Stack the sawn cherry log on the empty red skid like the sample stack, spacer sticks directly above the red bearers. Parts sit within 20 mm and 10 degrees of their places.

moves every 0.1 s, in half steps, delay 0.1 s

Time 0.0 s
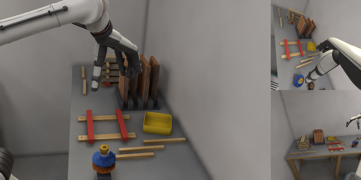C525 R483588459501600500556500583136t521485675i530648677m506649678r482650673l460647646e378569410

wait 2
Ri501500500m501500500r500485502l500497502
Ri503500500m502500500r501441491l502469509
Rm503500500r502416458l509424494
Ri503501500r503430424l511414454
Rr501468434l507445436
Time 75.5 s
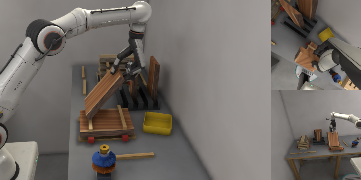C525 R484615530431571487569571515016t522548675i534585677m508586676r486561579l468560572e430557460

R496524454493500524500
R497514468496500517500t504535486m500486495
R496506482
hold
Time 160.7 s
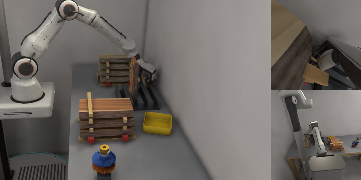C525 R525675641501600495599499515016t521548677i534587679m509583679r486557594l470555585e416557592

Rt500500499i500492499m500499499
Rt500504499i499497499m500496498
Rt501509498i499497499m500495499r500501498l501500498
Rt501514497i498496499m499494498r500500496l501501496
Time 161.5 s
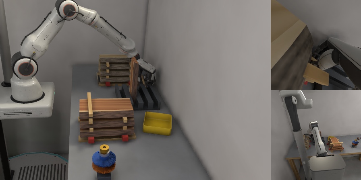C525 R525675641501600495599500515011t521549677i534583678m509581679r486557589l470557580e416557592

R496444501r500501496l500501497
R496428499r500501496l500501497
R493416497
R491408498r499501496l500501497
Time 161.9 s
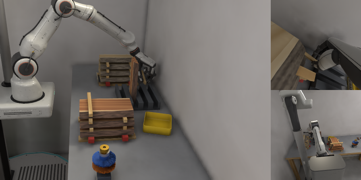C525 R524663641501600495599499515011t521549677i534583678m509581679r486558584l470558576e412554590

R487396497
R487390495
R488388490r500502498l500501499
R489388480
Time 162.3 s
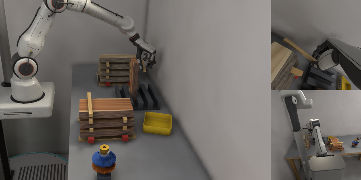C525 R522641640502600495599499515011t521549677i534583678m509581679r486558581l469559573e404548586

R497408449500498500500
R507430421
R515462399
R519484389500500502500
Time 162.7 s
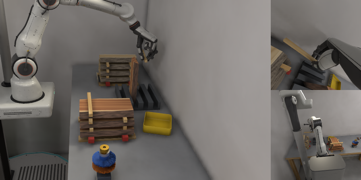C525 R522624628502600495599499516011t521549677i534583678m509581679r486560580l469560573e397544580

R520496385
R520498385
R521498389500498500500
R522498387
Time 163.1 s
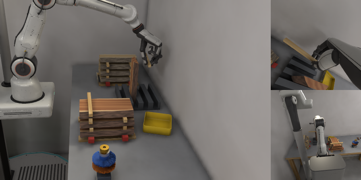C525 R526623604501600495599500517011t521549677i534583678m509581679r486560580l469560573e395542573

R521498389
R520498387
R518498387
R519498391
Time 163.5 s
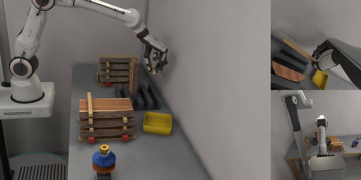C525 R531623580501600495598500517011t521549677i534583678m509581679r486560580l469560573e397543567

R519498389498498498500
R519500389
R516498388
R510500389
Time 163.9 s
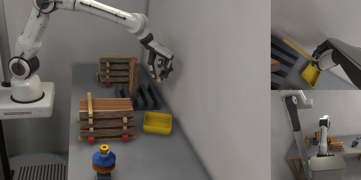C525 R536623556501600495598500519011t521549677i534583678m509581679r486560580l469560573e402545561

R491502392
R471504394500500498500
R445506408
R427510420
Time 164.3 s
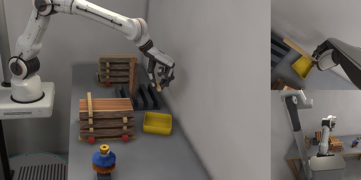C525 R533624532502600495598499519011t521549677i534583678m509581679r486560580l469560573e404546554

R411512431498498500500t502512496m499494497r499501499
R405512441
R402512444
R404514447
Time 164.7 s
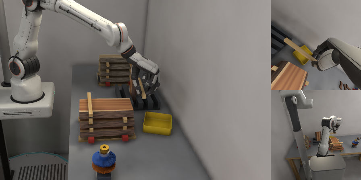C525 R514627517503600494598499520011t522549677i534583678m509581678r485561579l469560573e392542553

R414522453
R428528461
R456532477
R482532492
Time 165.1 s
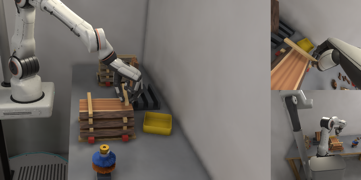C525 R497632508503600494598498520011t522549677i534583678m509581678r485561579l469560573e383539554

R496522501
hold
hold
hold
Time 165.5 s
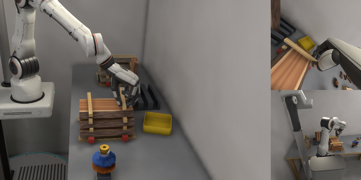C525 R496636507502600494598500520011t522549677i534583678m509581678r485561579l469560573e383540554

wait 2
R500498502
R501500504
R499500504502498500500
hold
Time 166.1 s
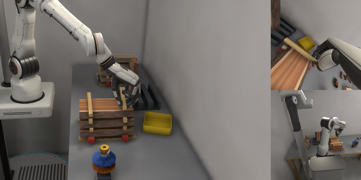C525 R496636508501600494598500520011t522549677i534583678m509581678r485561579l469560573e383540554

R498498500500500500500
Rt501512497m500495499
R500502500500498500500
R500510500500494500500
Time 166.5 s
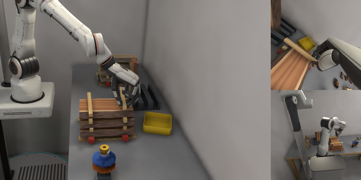C525 R496636508501600495598500520011t522549677i534583678m509581678r485561579l469560573e383540554

R500518500500494500500
R500522500500494502500
R500520500
R500516500500498500500
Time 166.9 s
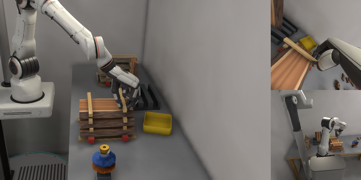C525 R497640508501600495597500525011t521549677i534583678m509582679r485561579l469560573e385540552

R498512500
hold
hold
hold
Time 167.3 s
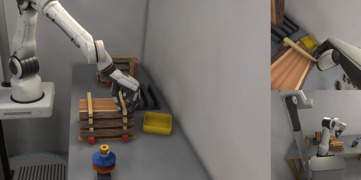C525 R497643508501600495597501525011t521549677i534583678m509582679r485561579l469560573e387541551

Rt500506498i499497499m500497498
Rt501500500i500499500m500499500
Rt500499500i500501500m500501500
Rt500499500i500502500m500502500
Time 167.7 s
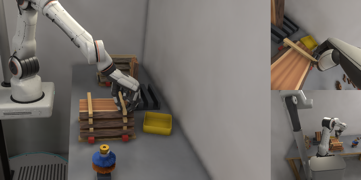C525 R497643508501600495597501525013t522548677i534583678m509582679r485561579l469560573e387541551

Rt500498500i500503500m500503500
Rt500498500i500503500m500503500
Rt500496500i500504500m500507500r500500504l501497503
Rt500498500m500505499r500498505l500498504
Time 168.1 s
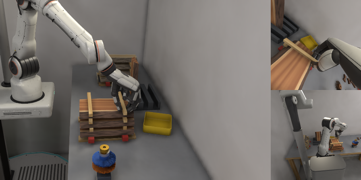C525 R497643508501600495597501525019t521546677i534587678m509585679r485561579l469560573e387541551

Rm500503499r500497510l501497508
Rl501499504
Rr500500505l501500502
Rr500500503l500500502
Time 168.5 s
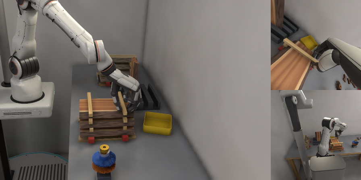C525 R497643508501600495597501525024t521544677i534589678m509589678r486557589l469557580e387541551

Rr500500503
Rr500500503l500500502
Rr500500502l501500502
R498490502t500496500i500504500m500504500l501500502
R500474502t500494500i500506500m500506500
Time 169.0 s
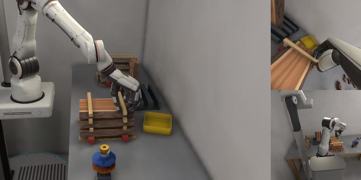C525 R497643508501600495597501525024t521544677i534589678m509589678r486558593l469557582e387541551

R502454508l501499501
R505436523l501499501
R513434548498502500500
R521446575
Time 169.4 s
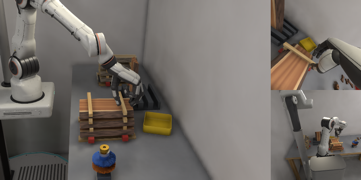C525 R497634510501600495597500525035t521538677i534595678m509595678r486557593l470556584e384540553

R525460595498502500500
R524464599498504500500
R518464600500504498500
R516464599501504496500
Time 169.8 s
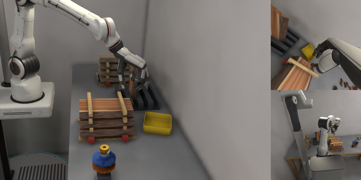C525 R503624528500600493597501523036t521538677i534595678m509595678r486557594l470556584e379538560

R514466599503502493500
R512466600502502491500
R508464601502502491500
R503464600504502491500
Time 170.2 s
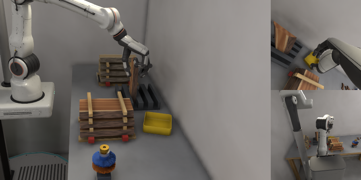C525 R506617550504600493598497520036t521538677i534595678m509595678r486557594l470556584e373537564

R500466600506500489500
R495466599508500488500
R493466600510500488500
R489468599510498488500
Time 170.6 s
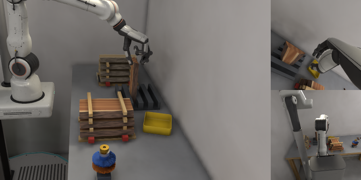C525 R507609572512599496598489519036t521538677i534595678m509595678r486557594l470556584e366537565

R488478593510498490500
R487494579510498490500
R489514554508498492500
R495526524
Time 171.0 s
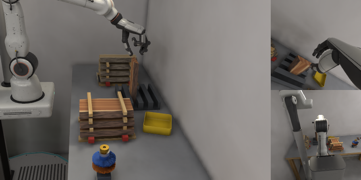C525 R505605593520598502596480519036t521538677i534595678m509595678r486557594l470556584e361537565

R499524504
R500514498
hold
hold
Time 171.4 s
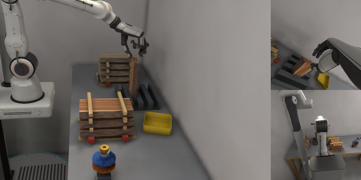C525 R505609596522597504596478519036t521538677i534595678m509595678r486557594l470556584e360537565

hold
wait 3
R499498496
hold
hold
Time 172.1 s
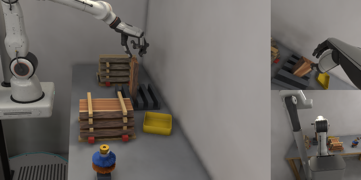C525 R505609596522598504596478519036t521538677i534595678m509595678r486557594l470556584e360537565

hold
R498512498t500505500i500495500m500495500
R495524497502498500500t500506499i499497499m500498499
R495528497t500504500i500497500m500498500
R497526497t500503499i500498499m500499499
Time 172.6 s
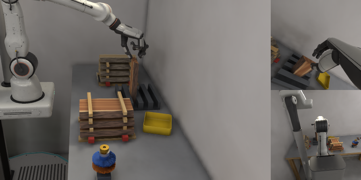C525 R505612595522597505595478520029t521542677i534592678m509592678r486557594l470556584e361537565

R498528498t500505499i500497500m500497500r500500498l500500499
R498528498t500501500i500499500m499500500r500499500l500500501
R498526498t500503500i499499500m500499500r500500499l500500499
R500524498t500497500i500501500m500499500r500500501l500500501
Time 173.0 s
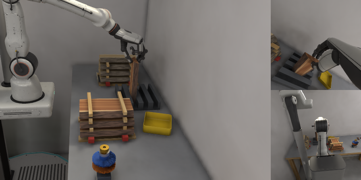C525 R504618595522597505595478520023t522546676i534589678m509591678r486557593l470556584e362537565

R500522500
R498520500t500497500
Rl501500500
R500504498
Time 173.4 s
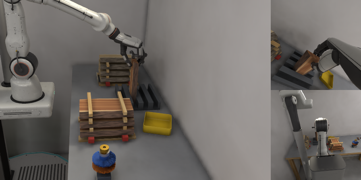C525 R504623595522597505595478520025t521543676i534590678m509590678r486557594l469555585e363537565

hold
hold
Rt500502500i500498500m500498500
Rt500504500i500496500m500496500
Ri500496500m500496500
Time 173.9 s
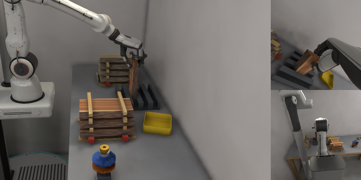C525 R504624595522597505595477520025t521543676i534590678m509589678r486557594l470556584e363537565

Rt500504500i500495500m500495500
Rt500499500i500498500m500501500
Rt501514496i499494498m500494497r500500498l500500499
Rt503528490i498488495m499488494r500500496l501500496
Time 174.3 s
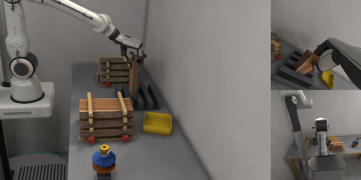C525 R504623595522597505595477520020t521545677i534586678m509587678r486557594l470556584e363537565

Rt504539484i497483493m499482492r500500496
R498494500t504537485r500500496l501501496
R498482500i497482493m499482492r500500496l501501496
R500462500r500501496
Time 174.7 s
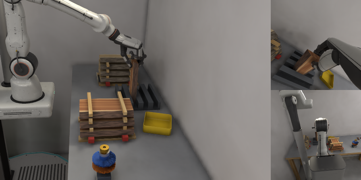C525 R504624595522597505595478520016t521548676i534585677m509586677r486557590l470556581e363537565

R500438498r500501496l500501497
R500420498r500501496l500501497
R500410498
R500408498i496483494r499501496l500501497
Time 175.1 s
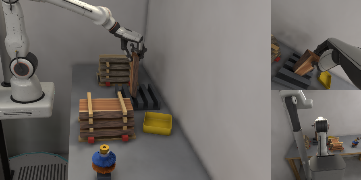C525 R504615595522597505595478520016t522548676i534585677m509586677r486558585l470557577e360537565

R498412498500498500500
R500408498
R500410498r500502499l500501499
R498414492499500504500
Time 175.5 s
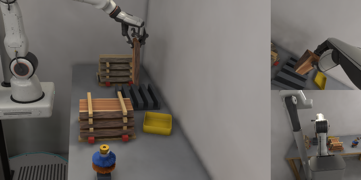C525 R504593595522597505595477520016t521548676i533585677m509585677r486558581l469559573e358537564

R495434468497500513500
R491454442495500524500t504537485i498483494r499502499
R487486423495500532500
R486510417494500536500
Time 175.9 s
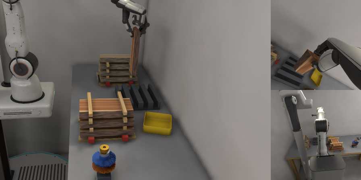C525 R503579589513599503597487521016t521547676i533585677m509585677r486560580l469559573e363537565

R487522413492500537500
R485522415492500537500
R484522416492500539500
R485524413492500539500
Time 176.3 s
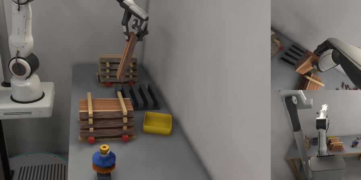C525 R498582571487599498597513521016t521547676i534584677m509585677r485561579l469560572e376538565

R485528415490498539500
R484530416490498539500
R483534414490500539500
R484538416492500539500
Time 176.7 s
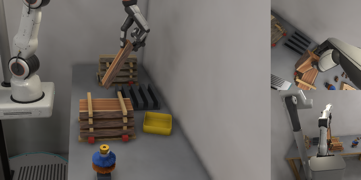C525 R494588552461592492590540519016t521547676i534584677m509585677r485561579l469560572e392541561

R484544416492498539500
R484546416490498539500
R483544422492500537500t504538484m499485493
R485542432493500532500
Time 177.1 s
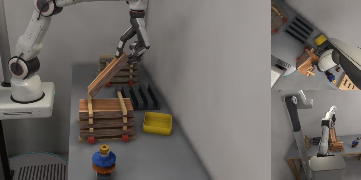C525 R489596534439578488576562517016t521547676i533584677m509584676r485561579l469560572e407548555

R487534450493498526500
R489522470494498518500
R493510485
hold
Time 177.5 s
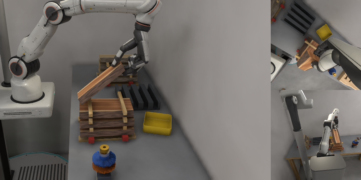C525 R486602522426566485564575514016t521547676i533584677m509584676r485561579l469560572e416554550

hold
hold
R496500501499500504500
R498502500
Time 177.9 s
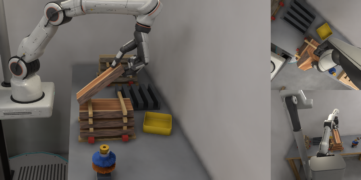C525 R486602521425565484563576513016t521547676i534584677m509584676r485561579l469560572e417555550

R500512500
R500526500500502502500
R502536502500506502500
R509540502
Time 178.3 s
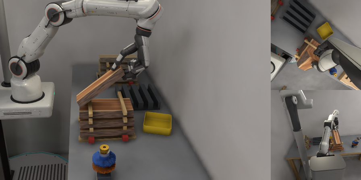C525 R487607521424564485563577513016t521547676i534584677m509584676r485561579l469560572e418555550

R517544504
R524544507i497484494m498486494
R526544509
R526546509
